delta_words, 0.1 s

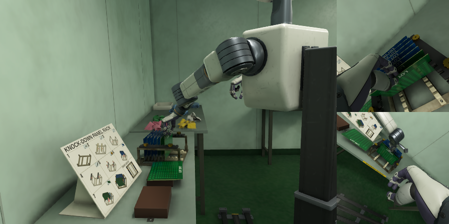R 401 161 1421, 0 100 0, -100 0 9, 11, tips 15 34 124, 23 60 125, 6 60 125, -10 40 66, -22 39 59. L -15 362 1416, -6 100 1, 96 6 -27, 0, tips 15 -39 124, 24 -54 125, 7 -53 125, -10 -43 56, -22 -42 51. Base. Camera 1336, -1 16 99, 100 5 0

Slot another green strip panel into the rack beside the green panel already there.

R right 0 open 1t500500500i500500500m500501500r500500500l500500500 L down 1 tipaway 0 open 8t500504500i501495500m500494500r500500501l500501502
